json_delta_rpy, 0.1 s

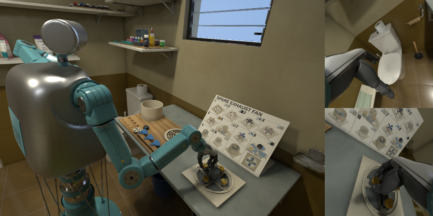R 418 -537 47, 0 0 -100, 81 -59 0, 21, tips 14 27 124, 24 64 125, 6 63 125. L 365 446 157, 0 0 -100, -91 -42 0, 96, tips 15 12 123, 21 -106 124, 4 -106 125. Base. Camera -194 -767 627, 69 59 -42, 66 -75 4

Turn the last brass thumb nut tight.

{"right": {"position": {"x": -0.2, "y": 0.3, "z": 0.1}, "rotation": {"roll": -0.1, "pitch": 0.2, "yaw": 10.6}}}
